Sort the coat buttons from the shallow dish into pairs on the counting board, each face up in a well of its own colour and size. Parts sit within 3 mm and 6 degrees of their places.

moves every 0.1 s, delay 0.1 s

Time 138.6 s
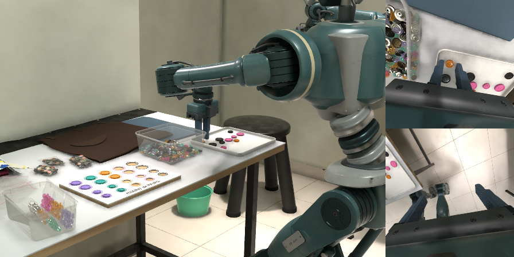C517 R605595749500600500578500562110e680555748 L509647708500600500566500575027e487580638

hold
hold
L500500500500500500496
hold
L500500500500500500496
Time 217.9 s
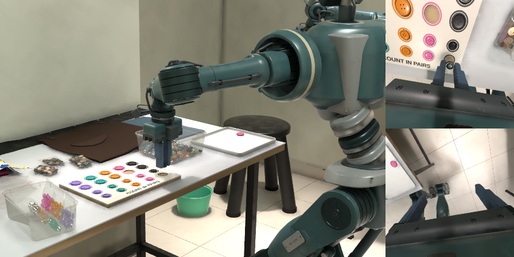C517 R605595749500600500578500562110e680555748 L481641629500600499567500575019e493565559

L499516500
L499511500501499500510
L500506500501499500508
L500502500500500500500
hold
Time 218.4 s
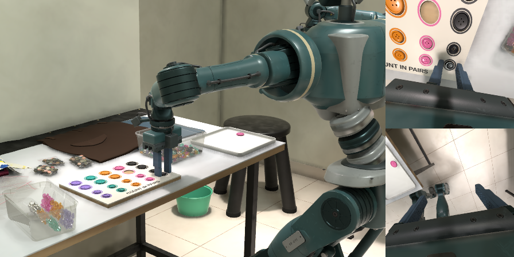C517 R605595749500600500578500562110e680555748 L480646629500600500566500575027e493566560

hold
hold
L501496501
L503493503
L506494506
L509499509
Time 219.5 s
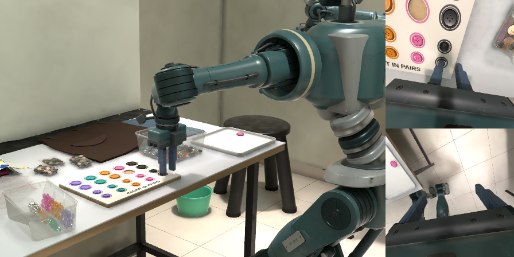C517 R605595749500600500578500562110e680555748 L484645633500600500566500575027e491567562

L501493500
L503485501500499500500
L515480506500495500500
L528481512500491500508
L538488522500488500500e487502519
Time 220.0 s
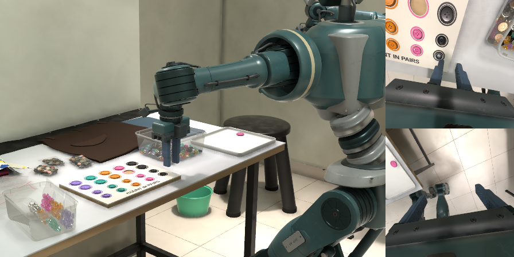C517 R605595749500600500578500562110e680555748 L490638635500600500561500579028e491566562

L543496530500485500500e481506534
L542500537500484500500e477509546
L541501540500484500500
L539500542500484500500
L538500543500484499500
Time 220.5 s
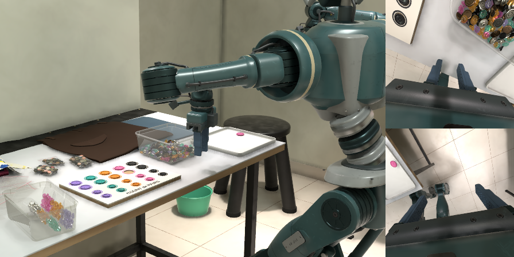C517 R605595749500600500578500562110e679555748 L513637657499600500534500594035e480571588

L537500544500483499500
L536500545500483500500
L531500548500484500500
L526500551500484499500e511507561
L521500553501484499500
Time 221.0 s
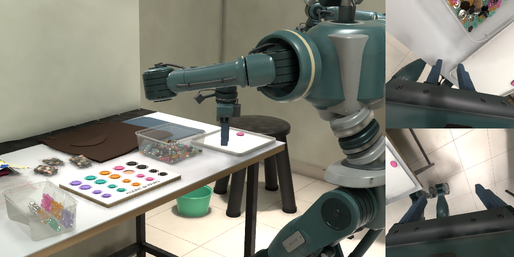C517 R605595749500600500578500562110e679555748 L530637683500600499505501600035e481578622

L518500555501484500500
L516500556501484500500
L515501556501484500500
L514503555501484500500
L514505555500484500500e531501543
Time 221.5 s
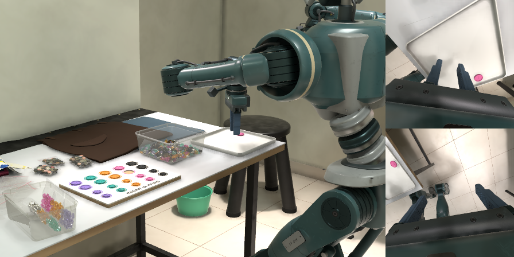C517 R605595749500600500578500562110e680555748 L538638709500600499478501598035e494581649

L513507552500485500500e532500539
L511508545501485500500
L508508534501487501500
L505505523501491501500
L502503512501496500500
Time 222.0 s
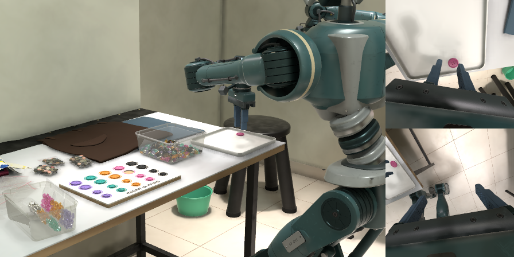C517 R605595749500600500578500562110e679555748 L543641730500600499455501589035e508581664

hold
L498501501501500500500
L499500500
L499501500
L499508499
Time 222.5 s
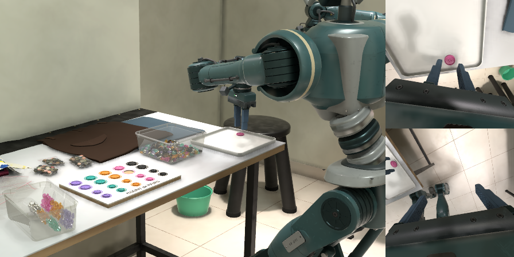C517 R605595749500600500578500562110e679555748 L543641731500600500454500589035e509582665

L499515499
L499515499
L500511500
hold
L500502500
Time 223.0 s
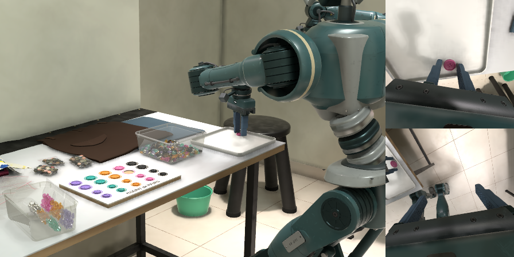C517 R605595749500600500578500562110e680555748 L543648731500600500454500589035e510585664

hold
L500500501500500500496
hold
L500500500500500500496
L500500500500500500496
hold
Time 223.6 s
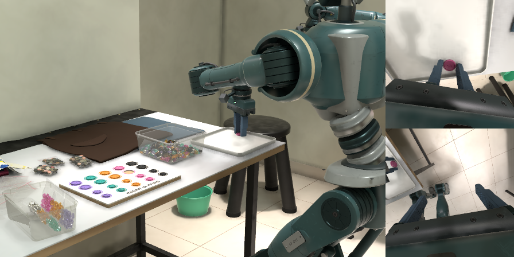C517 R605595749500600500578500562110e680555748 L543648731500600500454500589028e510585664

L500500500500500500496
hold
L500500500500499500496
hold
L500500500500500500505
hold
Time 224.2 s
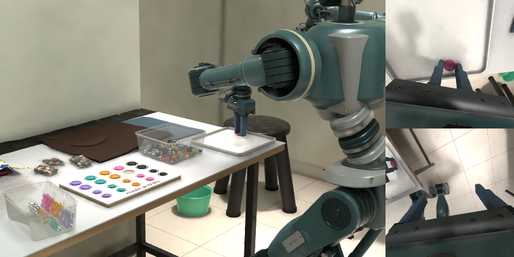C517 R605595749500600500578500562110e680555748 L543648731500600500454500589027e510585664

hold
L500492499
L499484497500501500500
L496477486500504500500e485487492
L493477473500507500500
L489484460500510500500
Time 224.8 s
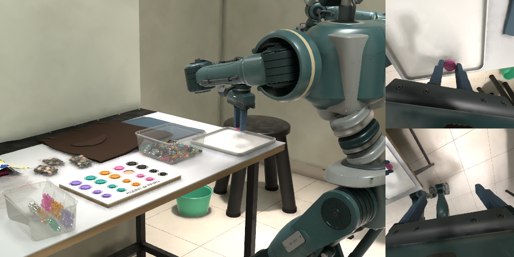C517 R605595749500600500578500562110e680555748 L541638723500600501461499592027e504581660

L487492452499511500500
L486497447499512500500
L486500446499512500500e471498458
L486501446499513500500e474496457
L485501446499513500500
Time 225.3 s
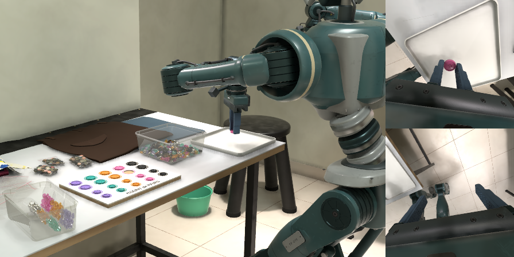C517 R605595749500600500578500562110e680555748 L534637698500600501480499598027e488580639

L484500446499512500500
L483500447499512500500
L480501449499513500500
L476501450499513499500
L472501452499512499500e495487439
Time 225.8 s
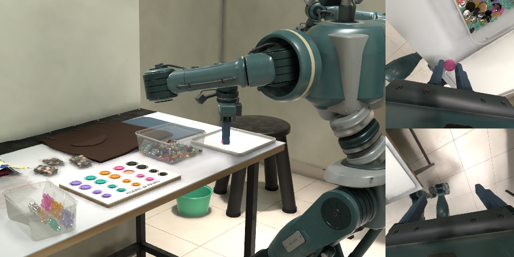C517 R605595749500600500578500562110e680555748 L524637671500600500503500600027e479577611

L469500455500512500500
L467500456500512500500
L467501456500512500500
L466500457500512500500
L465500459500513501500
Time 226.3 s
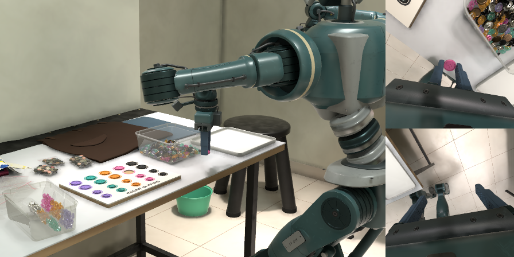C517 R605595749500600500578500562110e680555748 L507637647500600501524499597027e484570576

L461500462499513501500
L457500466499512501500
L452499476500512500500
L449500486500513500500
L446501496500513500500
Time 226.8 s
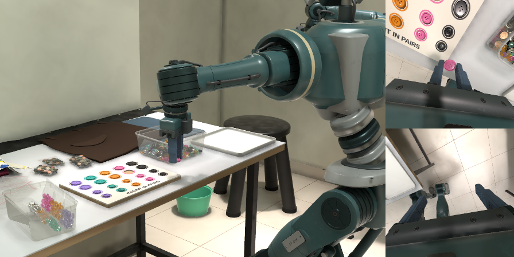C517 R605595749500600500578500562110e680555748 L481637631501600500548500588027e493565559

L446502502500513501500
L449504505500513501500
L455506505500512501500
L466506504500510501500
L477504503500507501500
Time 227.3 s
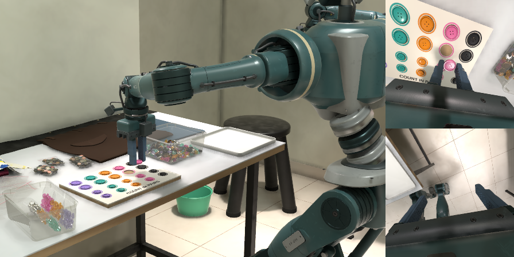C517 R605595749500600500578500562110e680555748 L459639633500600500564500577027e489567566

L489502502500504501500
hold
hold
hold
L500508500
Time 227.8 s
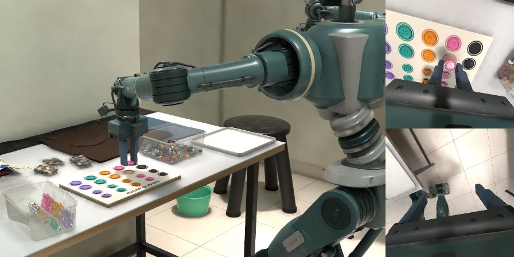C517 R605595749500600500578500562110e680555748 L456640633499600500566501575027e488567568

L499515500
L499516500
L500511500500500500510
L500506499500500500508
hold
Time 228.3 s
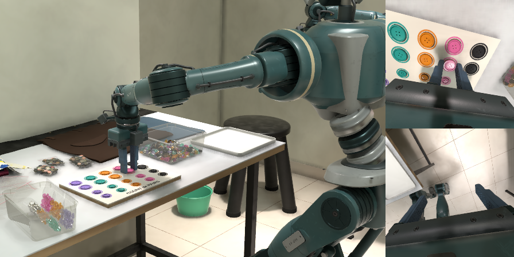C517 R605595749500600500578500562110e680555748 L456646633500600500566500575035e487569569

hold
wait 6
L500494500
L500487499
L501476500
L503467500500500500540
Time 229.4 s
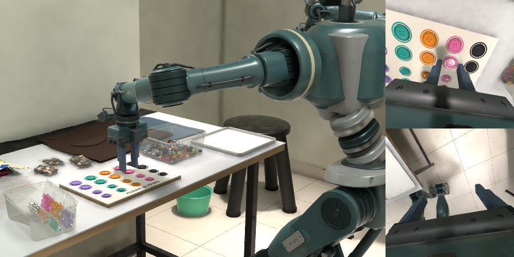C517 R605595749500600500578500562110e680555748 L456640633500600500566500575035e488568567

L509462498500500500540
L514460496500500500540
L517460495500500500540
L516462495500500499540
L513468496500500499540
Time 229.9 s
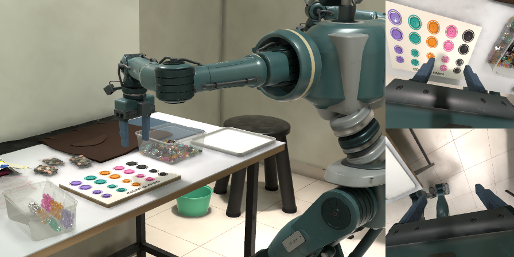C517 R605595749500600500578500562110e680555748 L464618631500600500566500575081e491564562

L510477497500500500534
L506488498
hold
hold
hold
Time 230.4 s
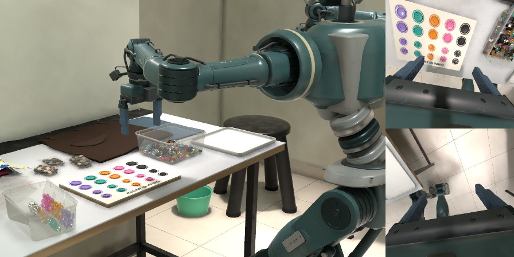C517 R605595749500600500578500562110e680555748 L466613630499600500566500575110e492563560

hold
hold
L500500501
hold
L500500501
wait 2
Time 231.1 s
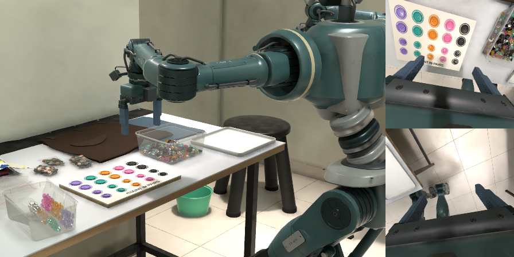C517 R605595749500600500578500562110e680555748 L466613631499600500566500575110e492563561

hold
hold
hold
hold
hold
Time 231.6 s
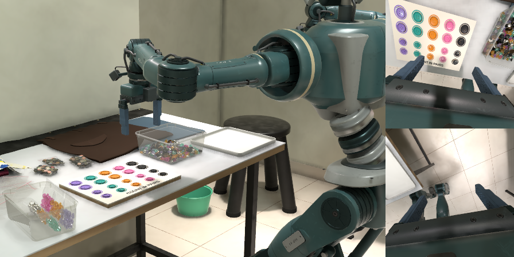C517 R605595749500600500578500562110e680555748 L466613631499600500566500575110e492563561

done
